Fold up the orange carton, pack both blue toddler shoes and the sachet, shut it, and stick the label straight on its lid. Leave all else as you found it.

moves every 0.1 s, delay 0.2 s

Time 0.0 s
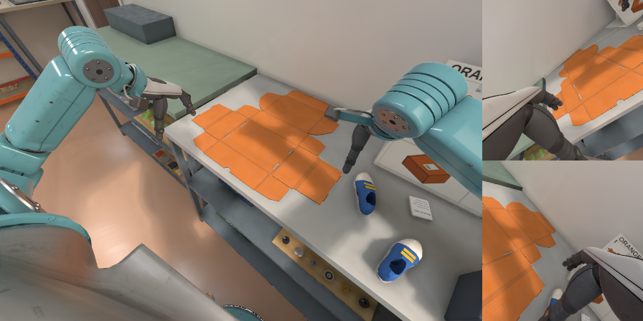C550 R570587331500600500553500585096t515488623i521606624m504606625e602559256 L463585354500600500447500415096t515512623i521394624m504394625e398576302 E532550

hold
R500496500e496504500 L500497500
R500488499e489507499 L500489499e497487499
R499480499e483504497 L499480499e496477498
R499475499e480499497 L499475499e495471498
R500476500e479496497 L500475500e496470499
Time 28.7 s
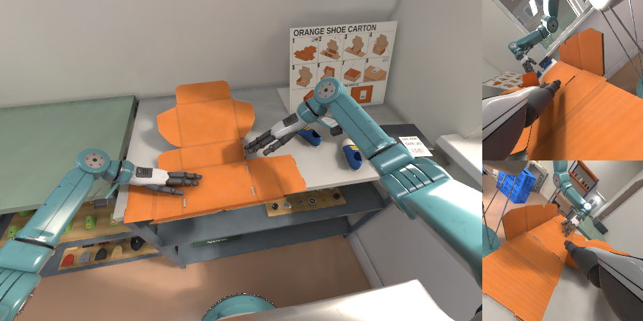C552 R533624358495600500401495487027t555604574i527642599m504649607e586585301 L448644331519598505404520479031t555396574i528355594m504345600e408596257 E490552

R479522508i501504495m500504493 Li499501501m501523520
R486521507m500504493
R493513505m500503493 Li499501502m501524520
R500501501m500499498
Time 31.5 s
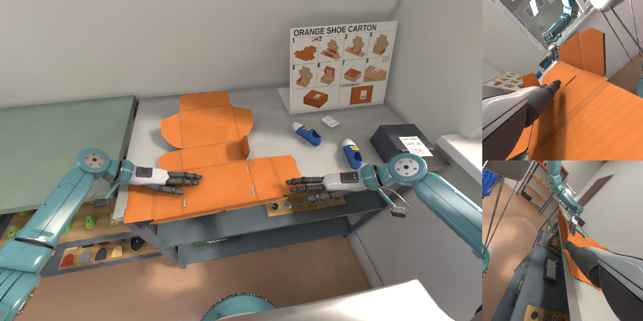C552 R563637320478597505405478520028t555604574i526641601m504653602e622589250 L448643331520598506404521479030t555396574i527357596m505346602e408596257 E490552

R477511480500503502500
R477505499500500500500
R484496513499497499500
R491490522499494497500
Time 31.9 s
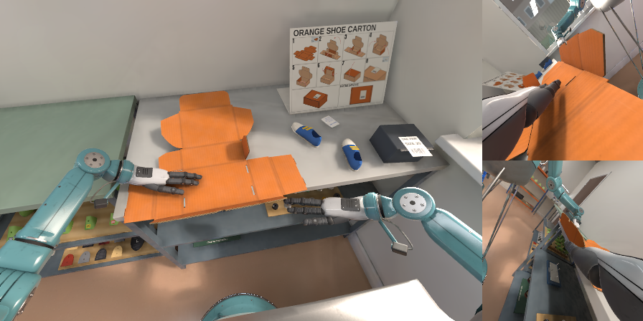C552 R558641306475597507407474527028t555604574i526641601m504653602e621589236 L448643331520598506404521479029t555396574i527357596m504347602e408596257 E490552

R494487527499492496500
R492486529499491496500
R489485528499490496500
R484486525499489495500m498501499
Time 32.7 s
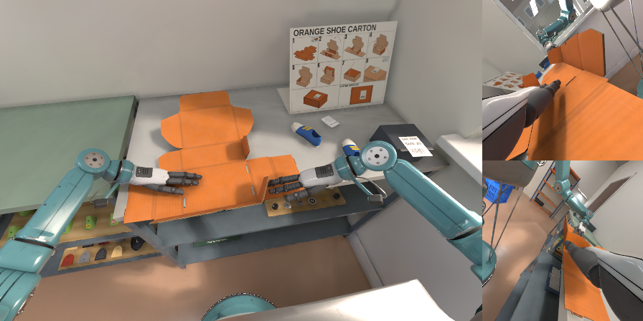C552 R548633322484599501402484507028t555604574i526641601m505653603e615592265 L448643331520598506404521479029t555396574i527357596m504347602e408596257 E490552

R470497513500491496500 Lm501526521
R469501506500490496500m499501498
R470505498500489497500m500502497
R476509490501489498500m501500500
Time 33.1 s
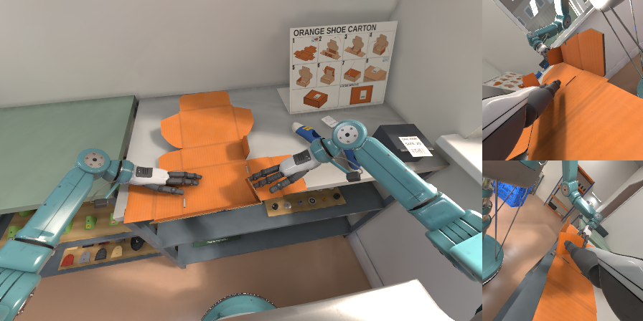C552 R538630329491600499401491492029t555604574i526641601m503654602e604594279 L448643331520598506404521479029t555396574i527357596m505347602e408596257 E490552

R482513485501490500500i501503496m501499501
R490511487500493500500i501503495m501498502
Ri501504494 Li500500501
R505496507500504500500t502500500i501504494 Lm501527522
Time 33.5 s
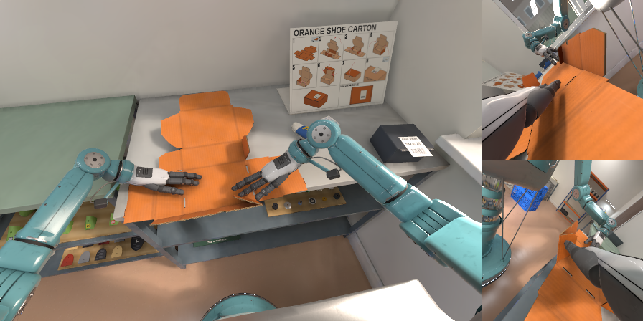C552 R526633327495600499403495476029t555604574i526641601m503655601e596596284 L448643331520598506404521479029t555396574i527357596m504346601e408596257 E490552

R515488518500510500500i501503494
R528487515500514502500t500501500i501503494
R538493504499515504500i500502496 Li500501501
R544502490499514507500t500500499i500500499
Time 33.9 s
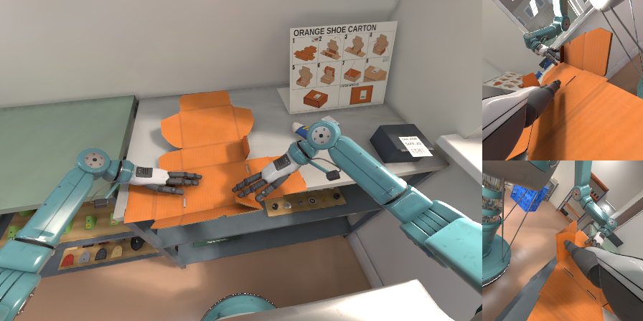C552 R528632328495600499402495479029t557603574i527642598m504653602e598595284 L448643331520598506404521479030t555396574i527356597m504346601e408596257 E490552

R544508480500513508500t496501500e538496449
R543515473500513510500t494502500i500500499
R540521471500512513500t501500500i500500499
R531526472501511515500t497501500i500500499 Lm502528522
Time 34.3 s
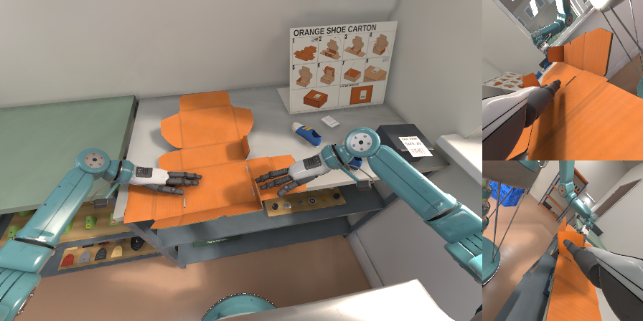C552 R543631327487599499401487498029t557603574i526641600m504653602e612593269 L448643331520598506404521479030t555396574i527356597m504346602e408596257 E490552

R520530473502511515500t500500501i500504495
R511531475503511514500t501500500
R506529479503510512500
R503520486501507508500
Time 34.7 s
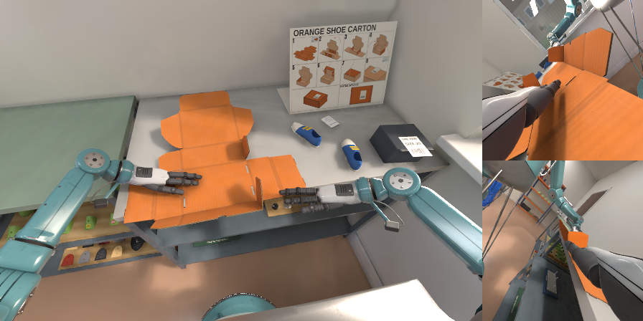C552 R557641314465594506408465516026t553605574i526638603m504653602e619593245 L448643331520598506404521479029t555396574i527357597m504346602e408596257 E490552

R500509494t499500500i501503496
R499502499500500501500t501499500
Rt500499500 Li500501500
Rt501500500
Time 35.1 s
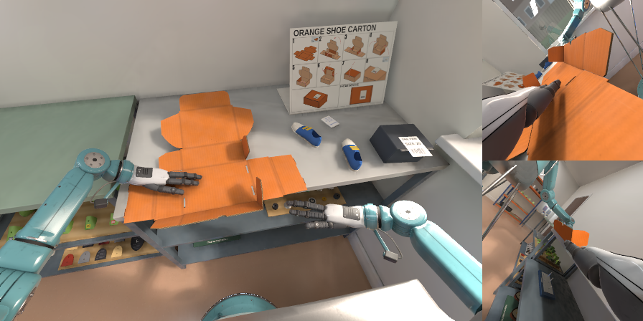C552 R559649308455588512415453524028t555604574i526641601m504653602e614597233 L448643331520598506404521479029t555396574i527357597m505346602e408596257 E490552

R498505502500500501500 Lm501528521
R494520505502501506500 Li500501501
R488529510503501509500
R479522520502501507500 Li500499500
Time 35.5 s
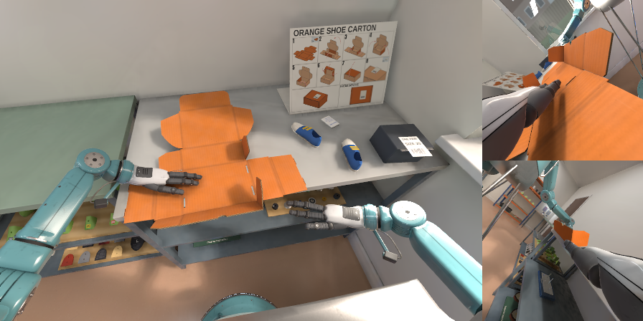C552 R558650308454588513415452524028t556604574i527641601m504653602e613597234 L448643331520598506404521479029t555396574i527357597m505347602e408596257 E490552

R477506526501500503500 Li500501502
R486489522500499499500 Li500499500m501527521
R496478513499498495500
R501472509498497492500m500500501
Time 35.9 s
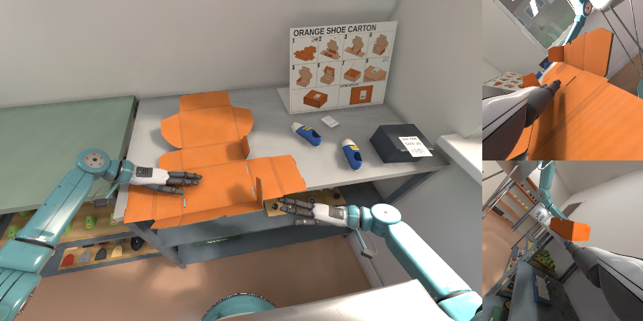C552 R551657315445582516421443523028t556604574i527641601m504653602e603605241 L448643331520598506404521479029t555396574i527357597m504347602e408596257 E490552

R500471509497496491500m497502498 Li500499499
R497471510497495491500 Li500499498
R494472509498494491500m498502498
R491473509498494491500m498504495
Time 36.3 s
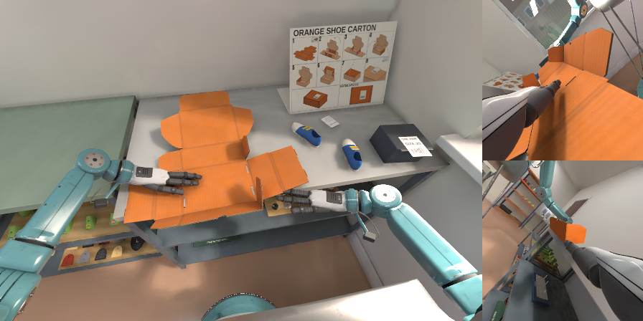C552 R550647319453588511415452520027t556604574i527641601m505651604e609601245 L448643331520598506404521479030t555396574i527356597m504347602e408596257 E490552

R487474509498495490500 Li500500499
R483476509498495489500m499504496
R480478508498494489500m499505494
R478482509498494489500m500505494 Lm501526521
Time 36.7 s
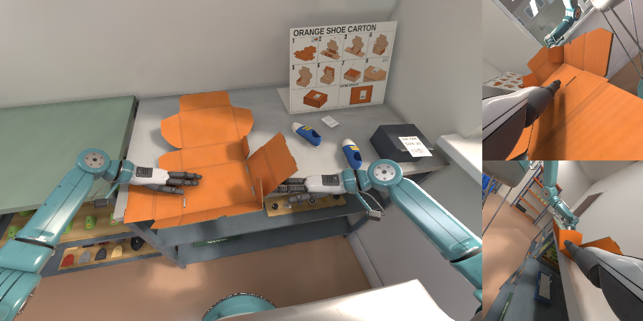C552 R548636322466594505407466514026t556604574i527641601m504650605e614596255 L448643331520598506404521479029t555396574i527357598m504347602e408596257 E490552

R483489507499496492500 Li500499498
R501503500500501502500m500505494 Li500499497
R520514491501505510500
R529518484501507511500m501504494 Li500499497
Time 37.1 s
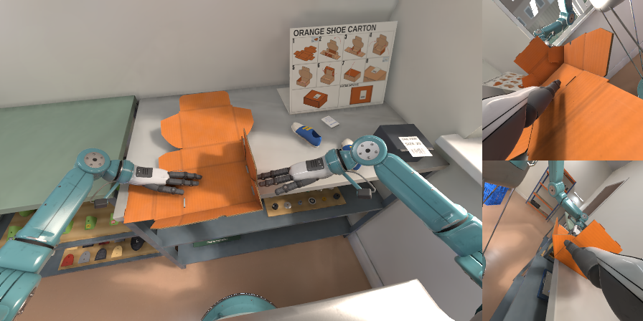C552 R540629325481598501402480507027t556604574i527641601m504652604e612594267 L448643331520598506404521479029t555396574i527357598m504347602e408596257 E490552

R527511480501507506500m501503495 Li500499497
R524492475500504496500m502502497 Li501499496
R517473473498502487500m501502497 Li501498495
R504463479497500482500 Li501497495
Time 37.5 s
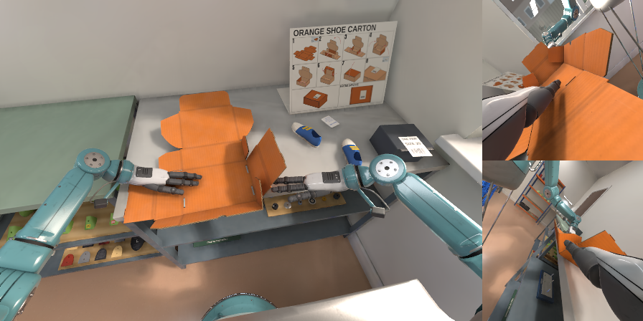C552 R550634320469595505406468516029t556604574i527641601m503655600e618593253 L448643331520598506404521479029t555396574i526357598m504347602e408596257 E490552

R492461489496500482500 Li500500501
R482462499496500483500m500501498e496493542 Lm502527522
R476465506496500483500m500501499e480508553 Lm502527522
R470469512498500483500e465514562
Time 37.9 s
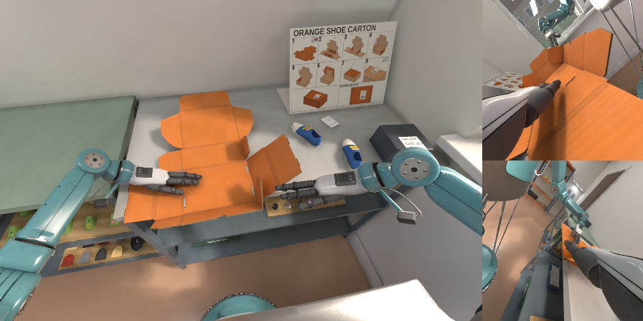C552 R553621311490599502402490517029t556604574i527641601m504655601e628580255 L448643331520598506404521479031t555396574i527354593m504346602e408596257 E490552

R467474516500499482500
R465481520503497482500
R464488523505496483500e448496557
R464495525507496484500e454486550
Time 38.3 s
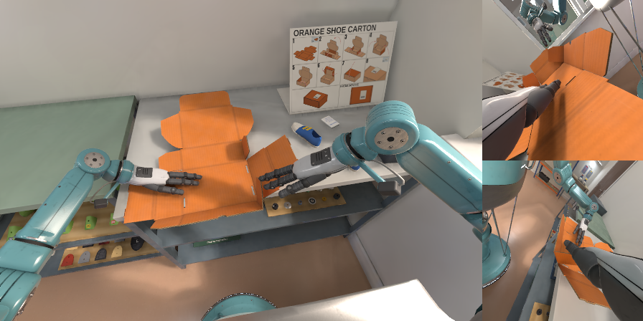C552 R543608314516599500403516517029t556604574i527641600m504655600e615584279 L448643331520598506404521479030t555396574i527356596m504346602e408596257 E490552

R465501526509495484500e459479543
R468511524510494486500e464482531
R472521521511493488500e469493518
R480533514512493492500 Lm501528522
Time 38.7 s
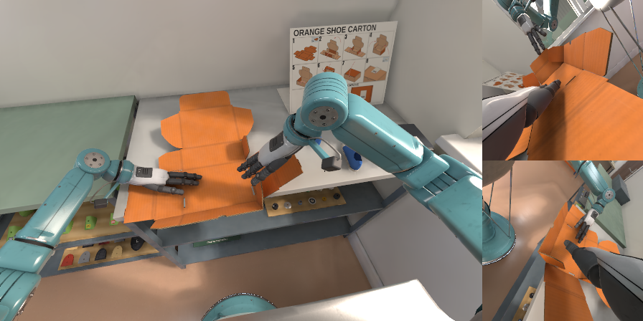C552 R531605323537593508408535514029t556604574i527641600m504655600e595579301 L448643331520598506404521479030t555396574i527356596m505346601e408596257 E490552

R487540508512493496500
R495539503509494499500
R500534500506496500500
R504528498503498500500
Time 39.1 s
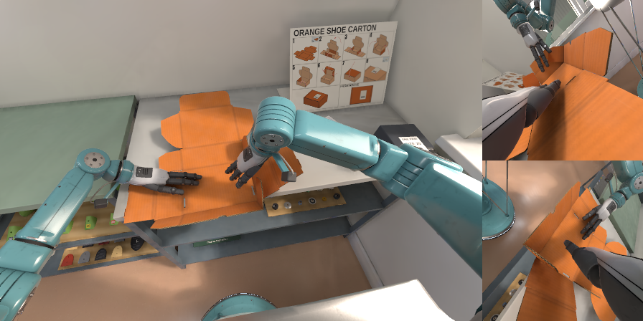C552 R521614331550583526413548513029t556604574i527641600m504655600e586580304 L448643331520598506404521479030t555396574i527356596m505346602e408596257 E490552

R505522497
R505516497m500499502
Ri504502497m502498502
Ri504502497m503498502
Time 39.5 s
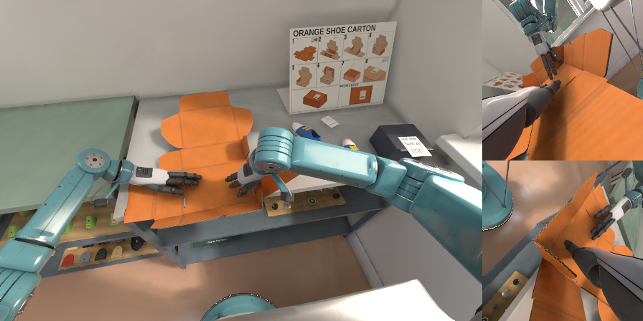C552 R521626332547580536412546513030t556604574i524642599m503656600e589584301 L448643331520598506404521479030t555396574i527356596m504347602e408596257 E490552

Ri505502497m504499501
Ri506502496m504497503
Ri506502496m504496504 L495505496497499507500
Ri507502496m504495505 L493492494497497507500m502527521
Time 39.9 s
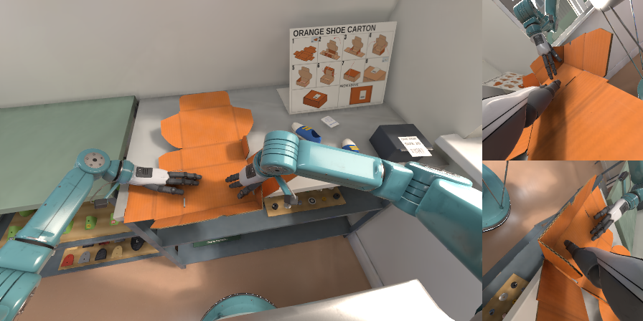C552 R521627331544582536410542513030t556604574i521642598m502656599e591584299 L448643331520598506404521479030t555396574i527356596m504347602e408596257 E490552

Ri507502495m505496504 L484481492496494508500
Ri508501495 L469477490496492509500m502521514
Ri508501495m504496505 L457479490496491509500m501511507
Ri509502495 L450482490496491509500m500502501
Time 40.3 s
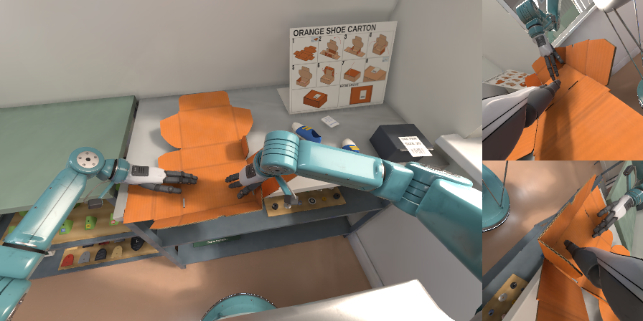C552 R521627331543582536410542513031t556604574i523644597m503655599e591584299 L446638329516599505405517475023t555396574i527356596m505360615e405595254 E490552

R502509498i509500500m504495506 L448487493496491509500m499482488
L447491497497491509500m498478483
R502509499i505497504m505492509 L453496508498493509500m499481484
Rm505492509 L464501524501496510500
